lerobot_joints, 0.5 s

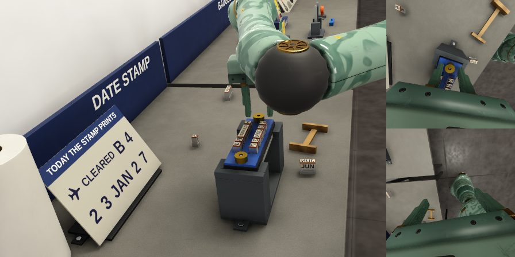R joints 141 39 -105 104 -94 120 -115, 388 -181 363, 0 -1 -100, -71 -71 1, 110. L joints 93 89 -83 125 133 -117 30, 331 406 157, -1 1 -100, -72 -69 0, 35. Torso joints 397. Base. Camera -256 892 535, 78 -42 -47, -54 -83 -14
{"right_j1.pos": 140.8, "right_j2.pos": 39.5, "right_j3.pos": -105.4, "right_j4.pos": 103.6, "right_j5.pos": -93.8, "right_j6.pos": 120.3, "right_j7.pos": -114.6, "right_grip.pos": 100, "left_j1.pos": 92.9, "left_j2.pos": 88.5, "left_j3.pos": -82.7, "left_j4.pos": 125.3, "left_j5.pos": 132.6, "left_j6.pos": -117.2, "left_j7.pos": 29.8, "left_grip.pos": 32, "t1.pos": 396.8, "forward.pos": 0.0, "left.pos": 0.0, "turn_left.pos": 0.0}

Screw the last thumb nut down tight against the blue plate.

{"right_j1.pos": 140.8, "right_j2.pos": 39.4, "right_j3.pos": -105.4, "right_j4.pos": 103.6, "right_j5.pos": -93.8, "right_j6.pos": 120.3, "right_j7.pos": -114.6, "right_grip.pos": 100, "left_j1.pos": 92.3, "left_j2.pos": 88.6, "left_j3.pos": -82.6, "left_j4.pos": 125.1, "left_j5.pos": 132.1, "left_j6.pos": -116.7, "left_j7.pos": 37.1, "left_grip.pos": 32, "t1.pos": 396.8, "forward.pos": 0.0, "left.pos": 0.0, "turn_left.pos": 0.0}
